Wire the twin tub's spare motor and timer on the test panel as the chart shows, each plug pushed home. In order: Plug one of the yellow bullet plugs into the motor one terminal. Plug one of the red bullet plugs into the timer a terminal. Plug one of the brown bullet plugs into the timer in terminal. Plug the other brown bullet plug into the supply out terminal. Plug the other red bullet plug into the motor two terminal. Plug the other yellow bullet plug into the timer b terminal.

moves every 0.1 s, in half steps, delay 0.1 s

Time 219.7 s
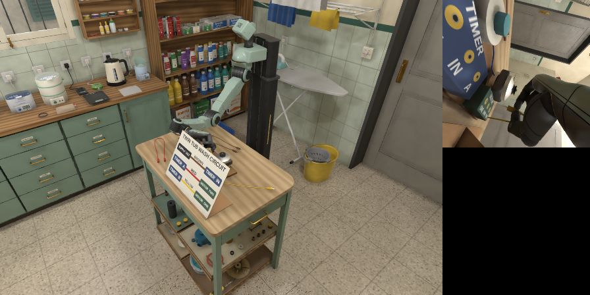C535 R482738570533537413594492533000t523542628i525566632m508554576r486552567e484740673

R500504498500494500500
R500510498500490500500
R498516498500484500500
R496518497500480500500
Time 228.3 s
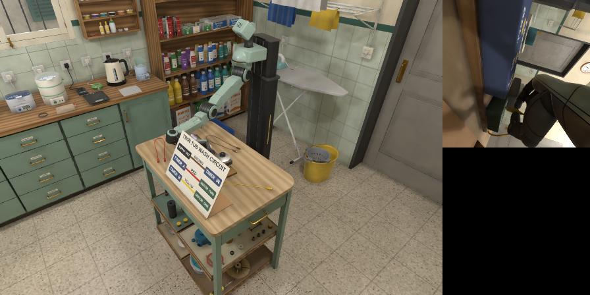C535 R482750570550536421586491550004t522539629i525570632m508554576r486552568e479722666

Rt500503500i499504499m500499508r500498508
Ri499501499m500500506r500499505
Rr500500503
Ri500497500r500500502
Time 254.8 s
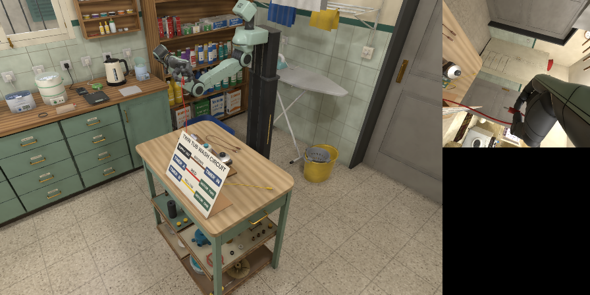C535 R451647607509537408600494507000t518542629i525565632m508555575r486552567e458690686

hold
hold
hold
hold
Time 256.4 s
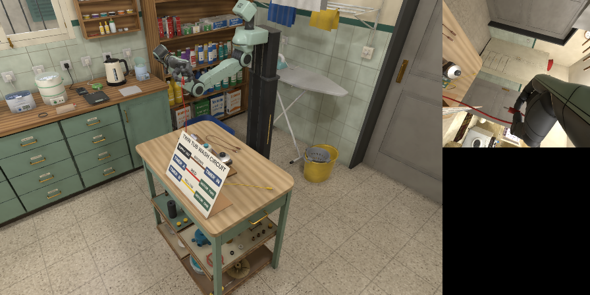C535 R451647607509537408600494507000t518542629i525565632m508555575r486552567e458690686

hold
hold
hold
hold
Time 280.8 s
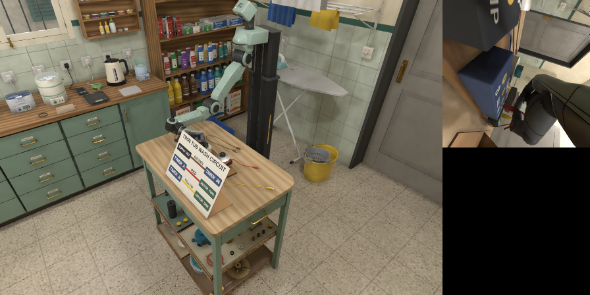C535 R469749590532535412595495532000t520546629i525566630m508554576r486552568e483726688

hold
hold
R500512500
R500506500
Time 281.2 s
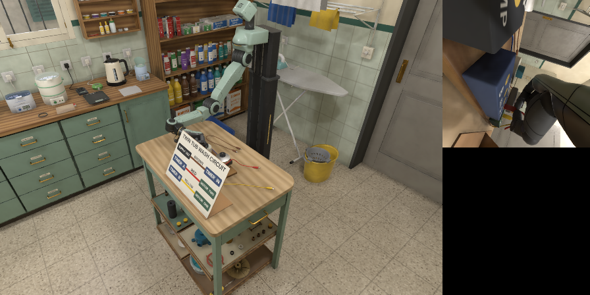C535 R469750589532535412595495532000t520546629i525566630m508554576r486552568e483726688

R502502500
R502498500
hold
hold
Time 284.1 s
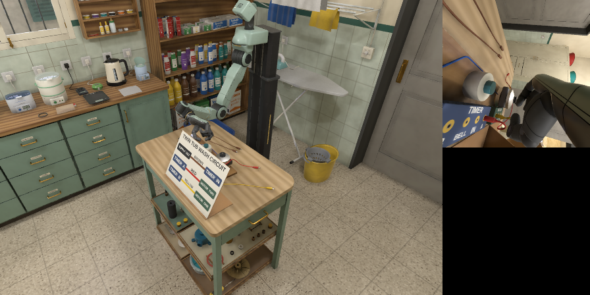C535 R473736601501553415600493497009t522536628i523576630m508552590r487549580e496743701

R538458516524546491500
R542468518524548491500
R547484523522550489500
R551498526520552487500
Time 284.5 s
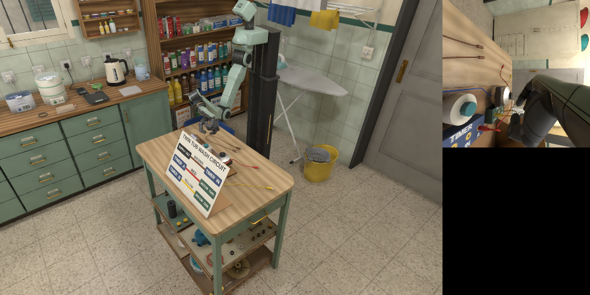C535 R480728605476568430592491461009t522536628i523576630m508552590r487549580e504747702

R555514526520552485500
R558530529518552485500
R560540531517552484500
R560544531515552482500
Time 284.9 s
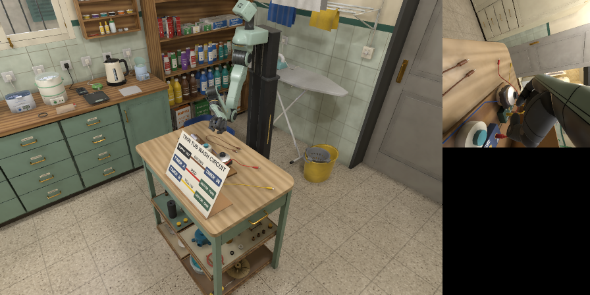C535 R491732612461580455567491426009t522536628i523576630m508552590r487549580e516752705

R560544531513552480500
R556542531511550479500
R548540527509550477500
R543534525506550475500
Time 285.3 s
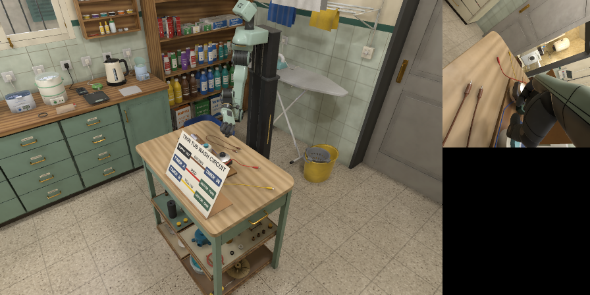C535 R505742620461590480531492405009t522536628i523576630m508552590r487549580e528756712

R537528520504550472500
R532524517502548470500
R528520514498548469500
R524516514495548469500
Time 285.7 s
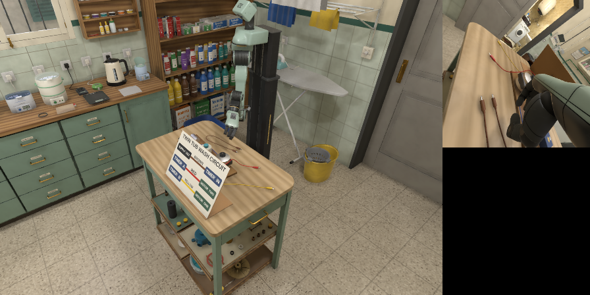C535 R514749625477597495491492401009t522536628i523576630m508552590r487549580e534758716

R520514513493546469500
R520514515490546470500
R522514515486548472500
R522514515484548471500
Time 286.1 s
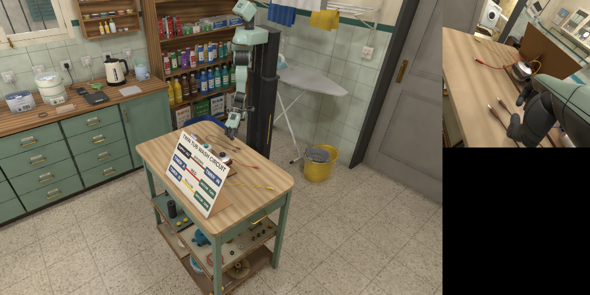C535 R520752628498600493454493412009t522536628i523576630m508552590r487549580e536759721

R522514515482546473500
R520516515481542479500
R518514515482536483500
R516510513486530486500
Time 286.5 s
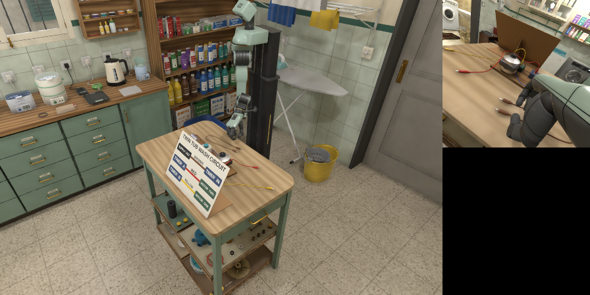C535 R526755631512596477425494434009t522536628i523576630m508552590r487549580e537761731

R513508508488524488500
R509506505491516493500
R505504505496508497500
R502502502498504500500
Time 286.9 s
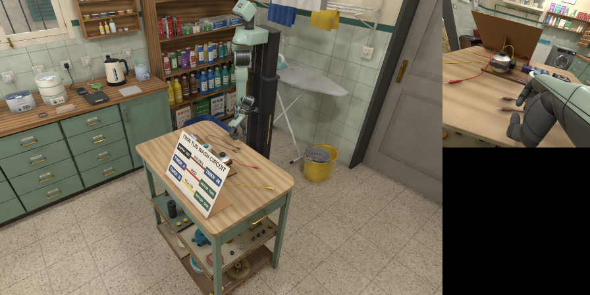C535 R529757632515592465413495451009t522536628i523576630m508552590r487549580e538761738

hold
hold
R499506494
R496512485
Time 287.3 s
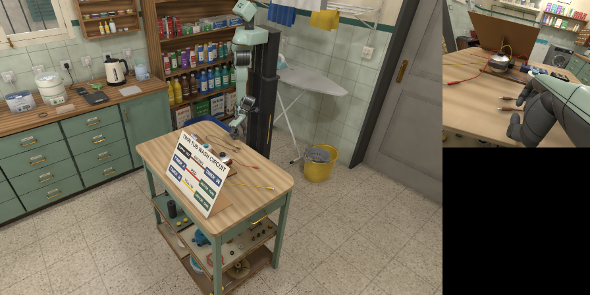C535 R529757633514592463412495452009t522536628i523576630m508552590r487549580e538761739

R490520474500500498500
R487526466
R489530468
R492528474
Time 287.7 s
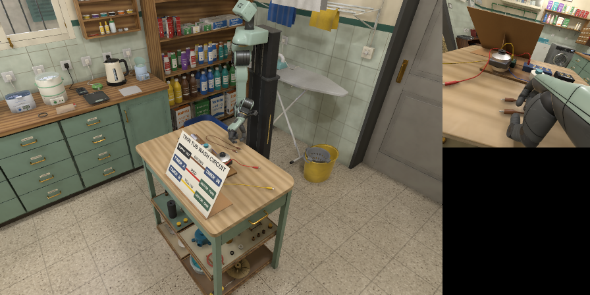C535 R527762627515592464412496452009t522536628i523576630m508552590r487549580e538761736

R494526487
R497524495
R500520500
R500518500
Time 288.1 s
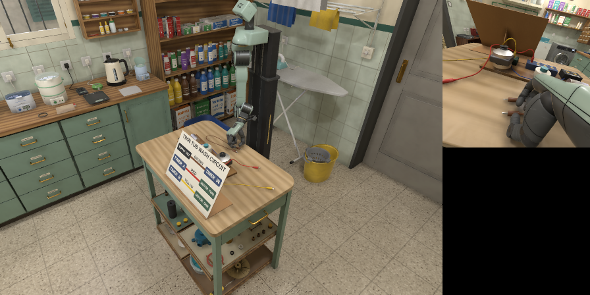C535 R525768624515592464412496452009t522536628i523576630m508552590r487549580e538761737

R500514500
R500510500
Rt500501501
hold
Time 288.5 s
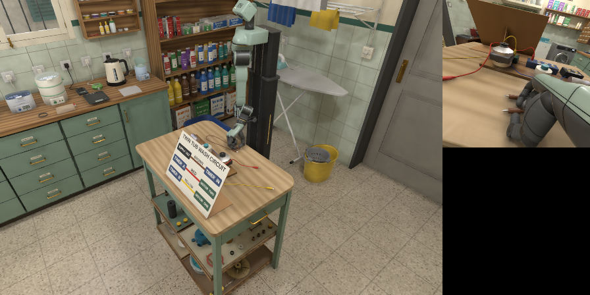C535 R525770624515592463412495452009t522536628i524576630m508552590r487549580e538761738

hold
Ri500500501
Rt499502501i500497501
Rt500504500i501495500
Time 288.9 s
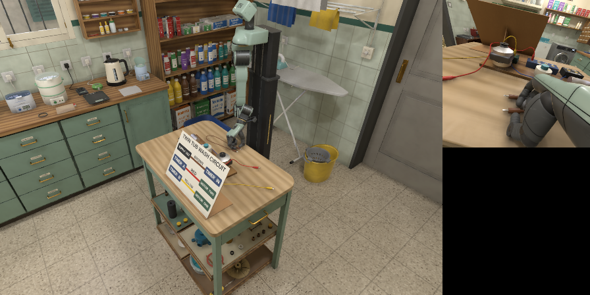C535 R526770624515592463412495452008t523537628i524576630m508552590r487549580e538761738

Ri501495500
Ri501495500
Rt499501501i500495500
Rt499501501i500495500
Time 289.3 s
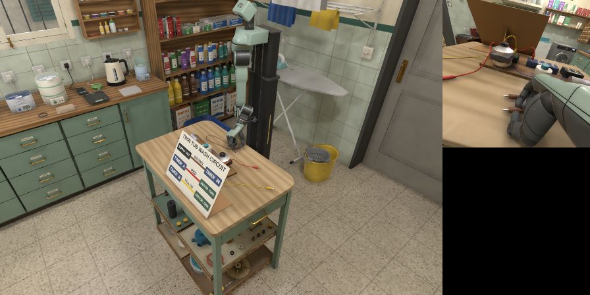C535 R526770624515592463412496452002t523540627i524571631m508552590r487549580e538761738

Rt499497501i500499499
Rt500504498i501494496m500500498r500500499
Rt501512495i503488493m500499496r500500496
Rt501517492i503484491
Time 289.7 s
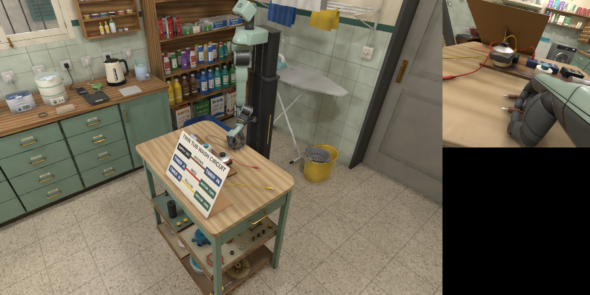C535 R526770624516592464412496452001t523540627i525567630m508553589r487549579e538761738

Ri502486492m500500496r500500496
Rt501518492i502484491m500500496r500500497
Rm500500496r500500497
Rm500500496r500501497
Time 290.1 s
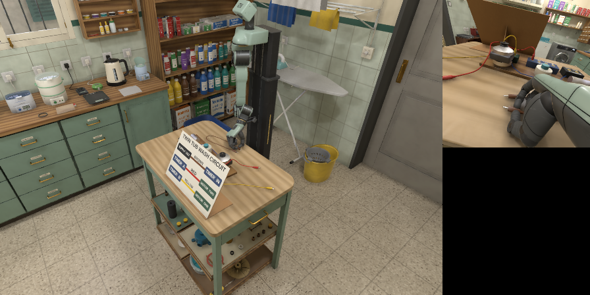C535 R526770624515592463412496452000t524542627i526566630m508552584r487549574e538761738

Rm500500496r500501497
hold
Rm500501497r500501497
hold
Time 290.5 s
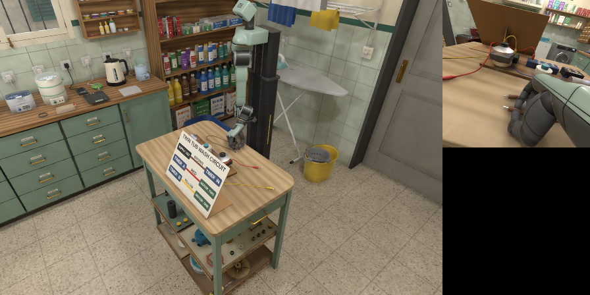C535 R526770624515592463412496452000t523542628i525566630m508552579r487550571e538761738

R498504500
R498500500t502518491m500501498r500501498
R500494500
R500486500
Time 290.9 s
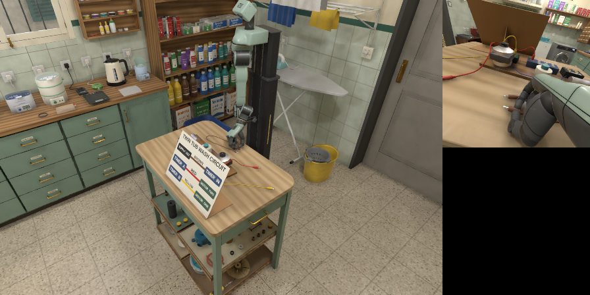C535 R525770624515592464412496452000t523542628i525566630m508553577r487551568e538761738

R500476500t501514492i503487492r500501500
R500472500t501509495i502491495m500501499r500501499
R500474500t500507496i501493496
R500478500
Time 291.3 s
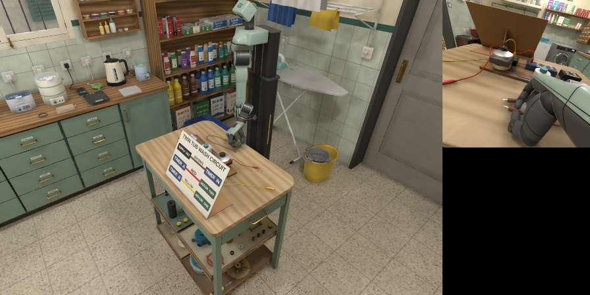C535 R525766624515592463412496452000t523543628i525566631m508554575r487552567e538761736

R500484500m500500501r500500501
hold
hold
hold
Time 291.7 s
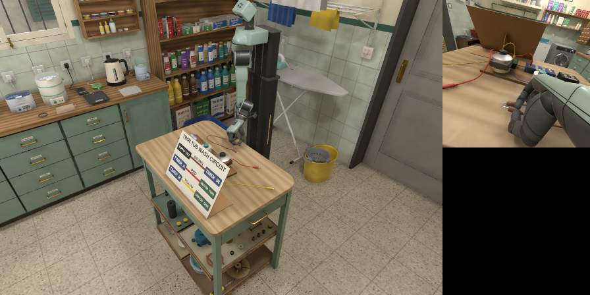C535 R526762624515592464412496452000t523542628i525566631m508555576r486552567e538761734

R496498497502500502500
R494496497503498505500
R490492497505494509500
R485488494506492511500
R481484491508490515500
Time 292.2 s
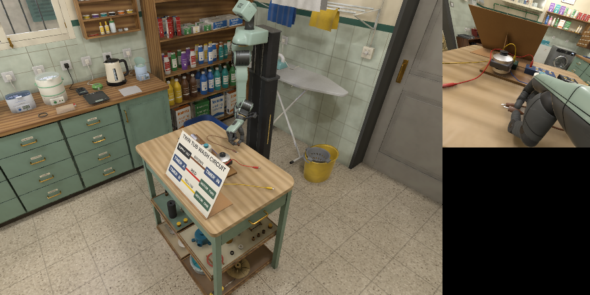C535 R524761623513593466414493450000t523542628i525566631m508555576r486552567e538761732

R477482489509486520500
R474478486511484524500t501509495i502492496
R472476486510482526500
R472476488510480528500t501511494i502490495
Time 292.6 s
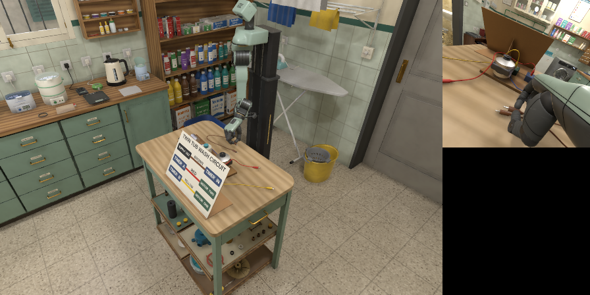C535 R518757621502597474421485441000t523542628i525566631m508555576r486552567e538760726

R470476487508480527500t501513493i502488493m500499500
R470478487508478526500t501514492i502487492
R470480485508476526500t502516491i502485491
R468482485509476524500t502518490i501483490
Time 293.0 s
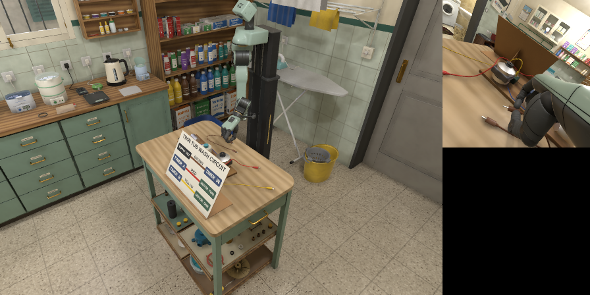C535 R511752619486597481436476427000t523542628i527566631m508554576r486552567e537759721

R468482485511474522500
R466484483511474522500t503519489i503482489
R466486483511474522500
R466486483513474522500
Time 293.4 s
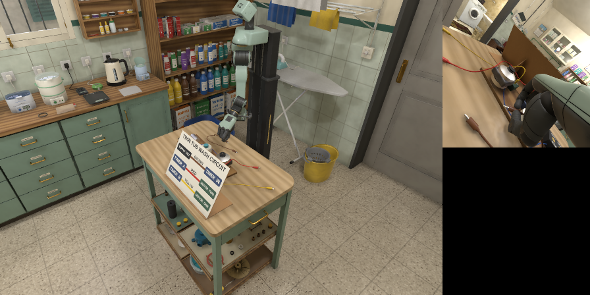C535 R503748615472595485456473414000t523543628i525566631m508554576r486552567e535758717

R466484483511474522500
R466486485509474522500
R466486485509474522500
R466488485509474524500
